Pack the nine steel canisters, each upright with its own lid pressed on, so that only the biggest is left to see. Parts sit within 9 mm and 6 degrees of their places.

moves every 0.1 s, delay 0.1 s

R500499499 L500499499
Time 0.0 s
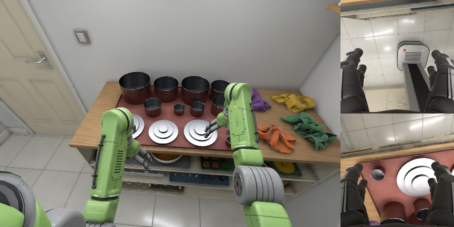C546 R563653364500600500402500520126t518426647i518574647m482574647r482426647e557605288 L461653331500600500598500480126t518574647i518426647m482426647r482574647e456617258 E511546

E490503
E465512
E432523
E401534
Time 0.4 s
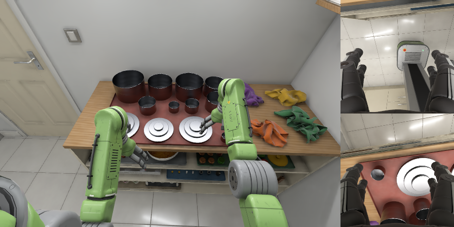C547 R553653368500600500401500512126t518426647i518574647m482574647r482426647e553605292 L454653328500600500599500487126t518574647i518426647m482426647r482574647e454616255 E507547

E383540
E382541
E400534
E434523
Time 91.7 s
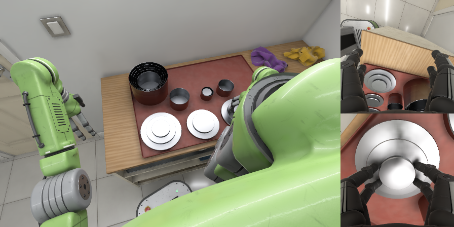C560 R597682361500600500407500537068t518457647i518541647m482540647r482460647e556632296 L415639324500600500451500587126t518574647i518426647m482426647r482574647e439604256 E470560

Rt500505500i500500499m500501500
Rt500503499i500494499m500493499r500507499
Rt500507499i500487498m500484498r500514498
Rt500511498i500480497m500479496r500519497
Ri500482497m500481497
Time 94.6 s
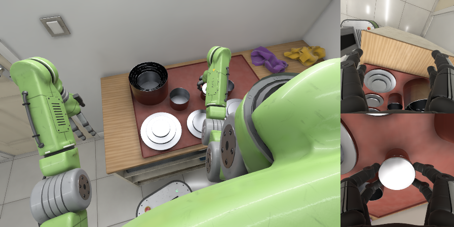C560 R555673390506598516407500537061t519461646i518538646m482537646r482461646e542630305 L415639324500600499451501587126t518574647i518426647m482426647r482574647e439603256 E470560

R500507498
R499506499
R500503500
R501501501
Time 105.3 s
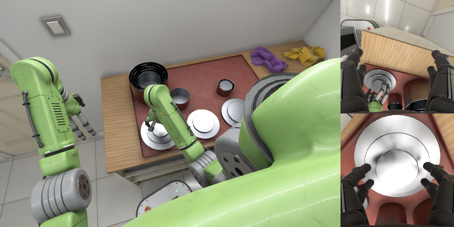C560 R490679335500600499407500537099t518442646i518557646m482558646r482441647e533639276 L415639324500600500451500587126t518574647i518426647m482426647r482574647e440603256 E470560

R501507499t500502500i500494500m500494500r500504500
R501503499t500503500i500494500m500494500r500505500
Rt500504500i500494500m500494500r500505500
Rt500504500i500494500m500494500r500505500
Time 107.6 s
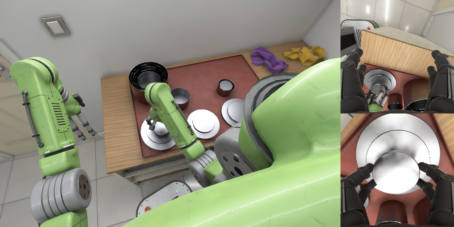C560 R491674337500600500407500537083t519448647i518547647m482547646r482448647e533639277 L415639324500600500451500587126t518574647i518426647m482426647r482574647e440603256 E470560

R533474522
R541485527502500499500
R543494529
R544499531502500498500
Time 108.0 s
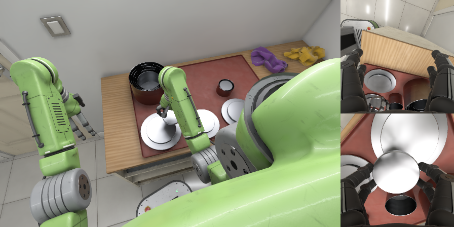C560 R505665347500600501407499537083t519448647i518547647m482547646r482448647e533631280 L415639324500600500451500587126t518574647i518426647m482426647r482574647e439603256 E470560

R544500531502500498500
R544500530503500499500
R544499530503500499500
R544498530
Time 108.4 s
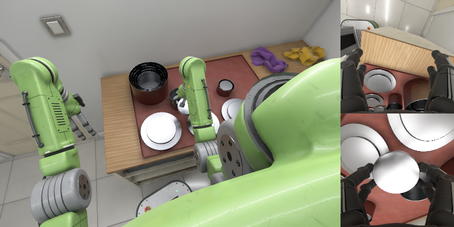C560 R527665361501600504407499537083t519448647i518547647m482547646r482448647e536631288 L415639324500600500451500587126t518574647i518426647m482426647r482574647e440603256 E470560

R544499531502500498500
R544499531503500498500
R544499531
R544499530503500499500
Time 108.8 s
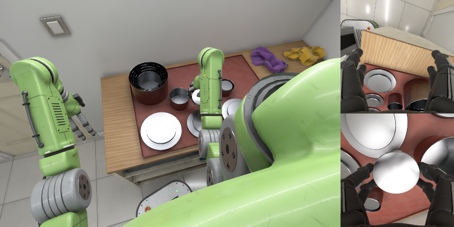C560 R543665373502600506407500537083t519448647i518547647m482547646r482448647e538630296 L415639324500600500451500587126t518574647i518426647m482426647r482574647e439603256 E470560

R544499530503500499500
R544498530503500498500
R543498531503500498500
R542498531503500499500
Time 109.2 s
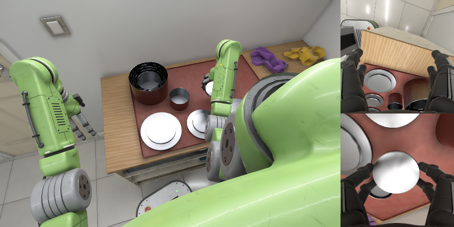C560 R562665386503600508407500537083t519448647i518547647m482547646r482448647e545627307 L415639324500600500451500587126t518574647i518426647m482426647r482574647e439603256 E470560

R542498530503500499500
R539499527503500499500
R533500523503500499500
R520504515
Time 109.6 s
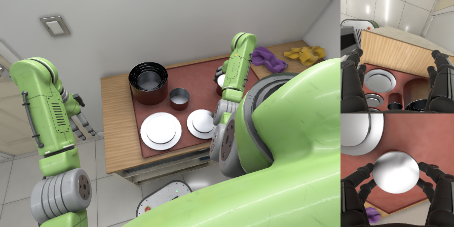C560 R581665399504599511407500537083t519448647i518547647m482547646r482448647e555620320 L415639323500600500451500587126t518574647i518426647m482426647r482574647e439603255 E470560

R509507507
R501506502
hold
hold
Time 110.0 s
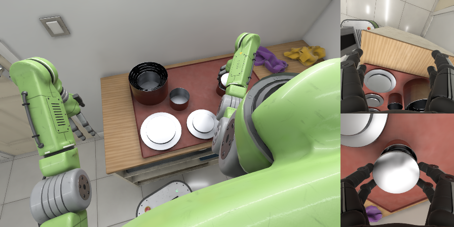C560 R583668402504599512407500537083t519448647i518547647m482547646r482448647e556619322 L415639323500600500451500587126t518574647i518426647m482426647r482574647e439603256 E470560

hold
hold
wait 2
R499498498
hold
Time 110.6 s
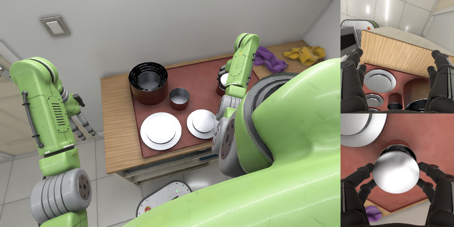C560 R583668402504599512407500537083t519448647i518547647m482547646r482448647e556619322 L415639323500600499451500587126t518574647i518426647m482426647r482574647e439603256 E470560

hold
hold
R496501493499501499500
R492503489498501499500
R494505491
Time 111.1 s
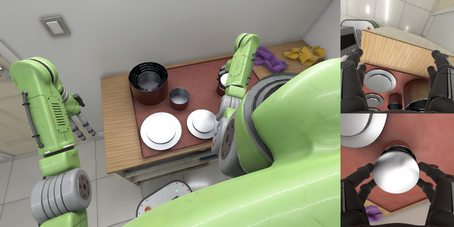C560 R583668401505599512407500537083t519448647i518547647m482547646r482448647e555620321 L415639323500600499451500587126t518574647i518426647m482426647r482574647e439603256 E470560

R498506496499500500500
R500507498
R500506499
R500503500
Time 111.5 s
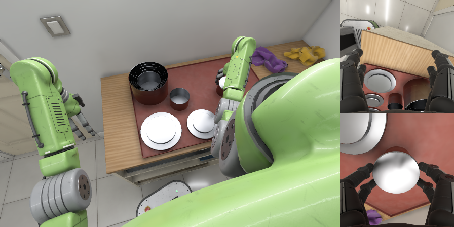C560 R581671399505599510407501538083t519448647i518547647m482547646r482448647e555621320 L415639324500600500451500587126t518574647i518426647m482426647r482574647e439603256 E470560

R501500501
R501500502
R501501501500500500500
R500502501498500501500t499511500i501482499m501482499r501520500
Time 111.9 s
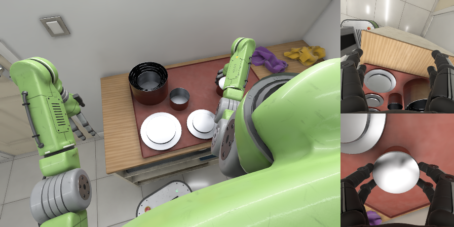C560 R582673400505599510407501538083t519448647i518547647m482547646r482448647e555621321 L415639323500600500451500587126t518574647i518426647m482426647r482574647e439603256 E470560

R501502501495500502500i501482499m501482499r501520500
R501502502494500503500i501482499m501482499r501520500
R501501502494500503500i501482499m501482499r501520500
R500501500494500502500i501482499m501482499r501520500
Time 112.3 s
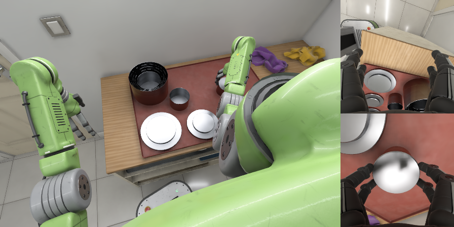C560 R582674401502600503407501538083t518448647i518547647m482547646r482448647e557616327 L415639324500600500451500587126t518574647i518426647m482426647r482574647e439603256 E470560

R500501499496500501500i501482499m501482499r501520500
R499500499498500501500i501482499m501482499r501519500
R499499498i501482499m501482499r501519500
R500499498i501482499m501482499r501520500
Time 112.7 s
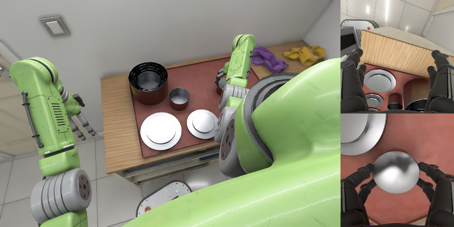C560 R582675401500600497407501538083t518448647i518547647m482547646r482448647e558613329 L415639323500600500451500587126t518574647i518426647m482426647r482574647e439603255 E470560

Ri501482499m501482499r501520500
Ri501482499m501482499r501520500
Ri501482499m501482499r501520500
Rt500514500i501477498m501478498r501524499
Rt500524498i501465494m501465494r501537495
R499499498t500527497i501461492m501461492r501541493
R499502498i501461492m501461492r501542493
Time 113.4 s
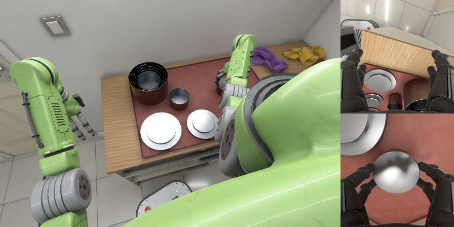C560 R582675401500600497407501538082t518448647i518546647m482546647r482449647e558613329 L415639323500600499451500587126t518574647i518426647m482426647r482574647e439603255 E470560

R499506497i501461491m501461492r501541493
R499508497i501460491m501461491r501541493
R499511496i501460491m501461491r501541493
R499515495i501461491m501461491r501541493
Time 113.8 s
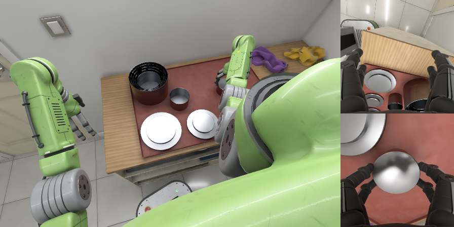C560 R582676402500600498407501538081t519449646i518546646m482546646r482449647e558613330 L415639324500600500451500587126t518574647i518426647m482426647r482574647e439603256 E470560

R499517495i501461492m501462492r501541493
R499517495
hold
hold
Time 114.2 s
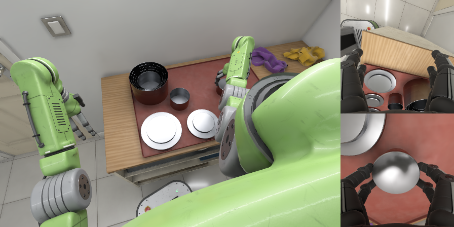C560 R583677403501600499407501538081t519449646i518546646m482545646r482449647e559613331 L415639324500600500451500587126t518574647i518426647m482426647r482574647e440604257 E470560

R499510496
R500503497
R500499498
R500494498
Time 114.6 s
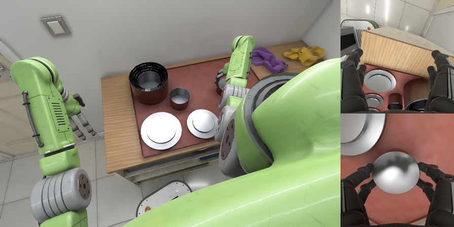C560 R582676402500600498407501538081t519449646i518546646m482545646r482449647e558613330 L415639324500600500451500587126t518574647i518426647m482426647r482574647e439603257 E470560

R500489498
R498481498
R494470496
R487461494
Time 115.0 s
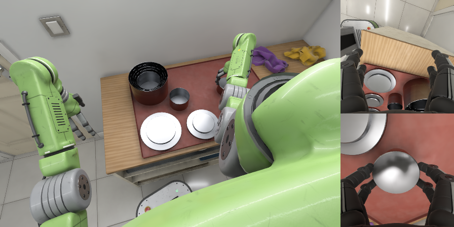C560 R582673401500600497407501538081t519449646i518546646m482545646r482449647e558613328 L415638323500600499451500587126t518574647i518426647m482426647r482574647e439603255 E470560

R473462490
R460468486500500500500
R451479483
R447487482500500500500
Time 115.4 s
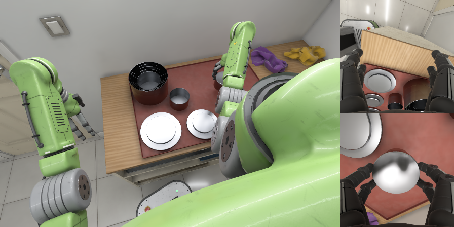C560 R572659398500600498407501538081t519449646i518546646m482545646r482449647e552613325 L415638323500600499451500587126t518574647i518426647m482426647r482574647e439603255 E470560

R446492482
R446492482
R446492481500500501500
R445492481
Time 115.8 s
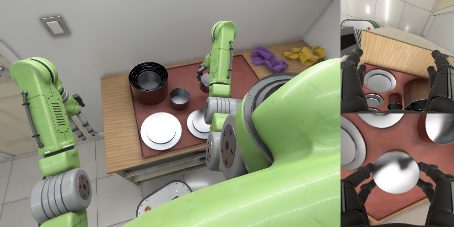C560 R547654390501600499407501538081t519449646i518546646m482545646r482449647e540617316 L415639323500600499451501587126t518574647i518426647m482426647r482574647e439603256 E470560

R445492481500500500500
R446492482
R450493483
R457495485501500501500
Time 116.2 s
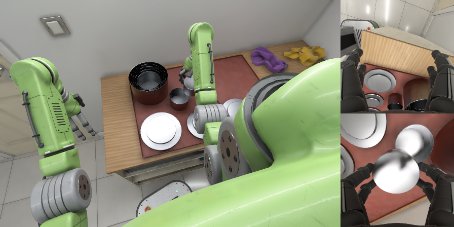C560 R524651383501600499407501538081t519449646i518546646m482545646r482449647e532616311 L415639324500600499451501587126t518574647i518426647m482426647r482574647e439603256 E470560

R472501489
R487507494
R496506497
Re500481496
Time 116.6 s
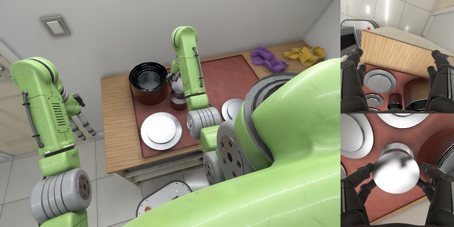C560 R514653379501600500407500538081t519449646i518546646m482545646r482449647e530618309 L415639324500600500451500587126t518574647i518426647m482426647r482574647e440603256 E470560

Re501479496
Re501478496
Re500479496
Re500479496
hold
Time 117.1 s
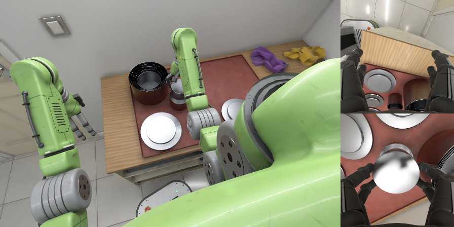C560 R514653379500600500407500538081t519449646i518546646m482545646r482449647e530618309 L415639324500600500451500587126t518574647i518426647m482426647r482574647e440603256 E470560

hold
R500501498500499500500
R501506496
R501514496e501507496
R500520497e501508495
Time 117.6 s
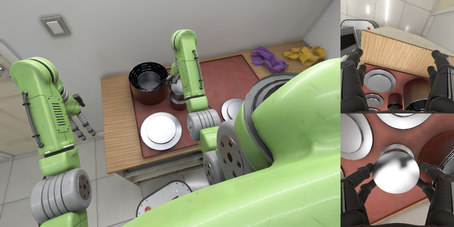C560 R514656379500600500407500537081t519449646i518546646m482545646r482449647e530619308 L415639323500600500451500587126t518574647i518426647m482426647r482574647e440603256 E470560

R500524498e501511496 Le499499501
R500524498
R500519499
R500513499
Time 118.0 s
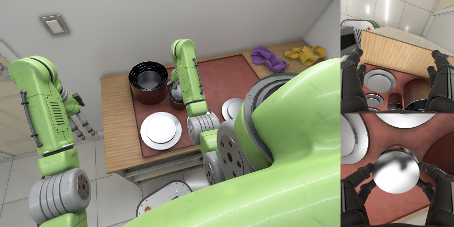C560 R514665378500600500407500537081t519449646i518546646m482545646r482449647e530623306 L415638324500600500451500587126t518574647i518426647m482426647r482574647e440602256 E470560

R500508499
R500506498
hold
hold
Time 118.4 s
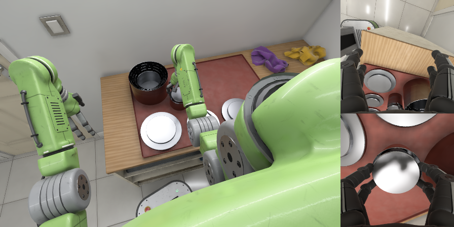C560 R514669378500600500407500537081t519449646i518546646m482545646r482449647e530626305 L415638323500600500451500587126t518574647i518426647m482426647r482574647e440602255 E470560

hold
Rt500500501i500489500m500489500r500511501
Rt500488499i500514499m500514499r500490499
Rt500485498r500487499
Rt500484496i500514498m500514498r500486497
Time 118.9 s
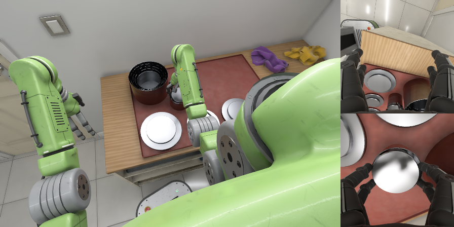C560 R514669378500600500407500537093t519442646i518551647m482550646r482445647e530626305 L415638324500600500451500587126t518574647i518426647m482426647r482574647e440602256 E470560

R500500498t500495500i500509499m500509499r500494499
Rt500504502i500503501m500503501r500502501
Rt500508502i500499501m500500501r500505501
Rt500507501m500498501
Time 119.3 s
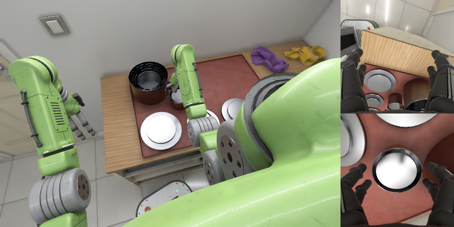C560 R514669378500600500407500537108t519437646i518561646m482561646r482438646e530626305 L415638324500600500451500587126t518574647i518426647m482426647r482574647e440602256 E470560

Rm500498501
Rr500501500
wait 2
R500494498t500497500i500503500m500503500r500497500
R503488496t500491500i500509500m500509499r500492500
R511486487t500488501i500513501m500513500r500487501
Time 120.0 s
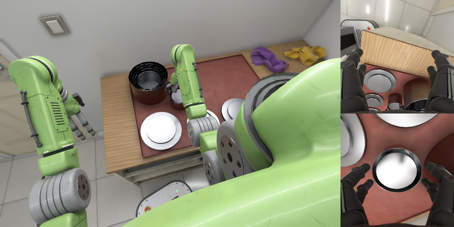C560 R514669378500600500407500537104t519440646i518560646m482560647r482440646e530626305 L415638324500600500451500587126t518574647i518426647m482426647r482574647e440602256 E470560

R520487477t500492501i500510500m500511500r500490500
R529493468t500495500r500495500e512497470
R535499463
R537502460
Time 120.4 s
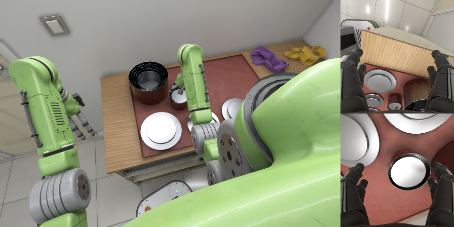C560 R524665368500600501407500537126t519428647i518573646m482574647r482427647e535626292 L415639324500600499451501587126t518574647i518426647m482426647r482574647e440603255 E470560

R536504459
R535506461
R534512463
R526521471
